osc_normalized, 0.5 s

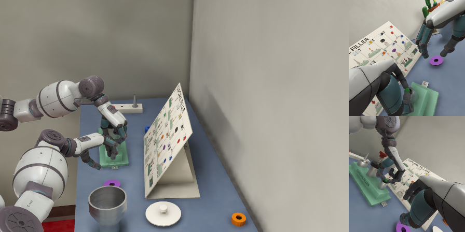R 584 -2 106, 43 15 -89, 84 31 45, 42, tips 21 27 153, 34 89 155, 9 90 155. L 654 146 86, 2 -3 -100, -71 71 -4, 6, tips 25 -33 133, 28 -65 135, 9 -55 80. Base. Camera 442 -1226 914, 29 84 -45, 95 -31 3

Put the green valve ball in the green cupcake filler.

[0.000, 0.000, 0.000, 0.000, 0.000, 0.000, 0.29, 0.000, 0.000, 0.000, 0.000, 0.000, 0.000, 0.000, 0.000, 0.000, 0.000, 0.000, 0.000, 0.000, 0.000, 0.072, 0.87, -0.003, 0.012, 0.006, -0.007, -0.027, 0.010, 0.000, 0.000, 0.000, 0.000, 0.000, 0.000]
